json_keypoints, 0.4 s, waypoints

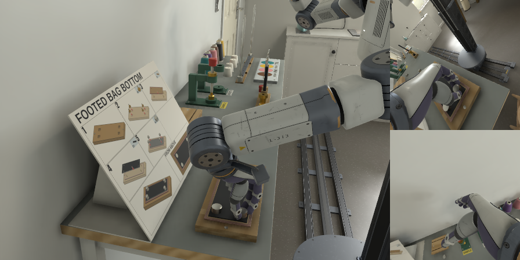R 544 -362 458, 49 65 -57, 75 -66 -11, 96, tips 15 -12 123, 21 106 124, 4 106 125, -13 107 122, -28 104 102. L 504 434 42, 1 -1 -100, 66 75 0, 15, tips 15 -32 124, 24 -61 125, 6 -63 126, -10 -43 56, -22 -42 51. Base. Camera 576 1036 515, 5 -90 -43, -100 -6 2
{"right": {"points": [485.0, -440.8, 527.4, 500.6, -324.2, 464.7, 587.4, -400.2, 452.3], "thumb": [14.9, -12.0, 123.1], "index": [21.1, 105.6, 124.2], "middle": [3.9, 106.3, 125.3], "ring": [-12.5, 106.7, 121.6], "little": [-28.1, 104.4, 102.2]}, "left": {"points": [503.0, 434.9, 161.8, 515.3, 447.3, 41.8, 492.5, 421.2, 41.8], "thumb": [15.2, -32.2, 124.2], "index": [23.8, -61.1, 124.8], "middle": [6.5, -62.7, 125.6], "ring": [-10.4, -43.0, 55.7], "little": [-21.9, -42.1, 50.8]}, "base": [0.0, 0.0, 0.000]}

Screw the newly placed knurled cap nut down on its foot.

{"right": {"points": [486.4, -441.2, 527.7, 500.1, -324.4, 465.0, 588.1, -399.0, 452.6]}, "left": {"points": [505.4, 433.8, 162.3, 514.1, 436.5, 42.2, 495.2, 429.9, 42.3], "thumb": [13.2, -38.7, 121.7], "index": [22.6, -57.3, 123.7], "middle": [6.5, -57.8, 123.6], "ring": [-10.7, -43.4, 55.4], "little": [-21.1, -41.2, 51.5]}, "base": [0.2, 0.6, 0.000]}
